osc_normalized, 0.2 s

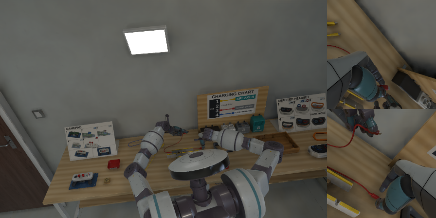R 804 -304 835, 0 1 -100, 98 -20 0, 9, tips 21 38 153, 23 79 155, 9 55 93. L 894 -192 950, -19 -93 -31, -51 -17 84, 0, tips 18 -44 154, 24 -71 156, 9 -56 79. Base. Camera -444 216 2186, 81 -15 -57, -26 -96 -12

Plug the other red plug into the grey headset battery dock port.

[-0.002, 0.008, -0.029, 0.000, 0.001, -0.014, 0.86, 0.000, 0.000, 0.000, 0.000, 0.000, 0.000, 0.000, 0.000, 0.000, 0.000, 0.000, 0.000, 0.000, 0.000, 0.000, 1.00, 0.000, 0.000, 0.000, 0.000, 0.000, 0.000, 0.000, 0.000, 0.000, 0.000, 0.000, 0.000]
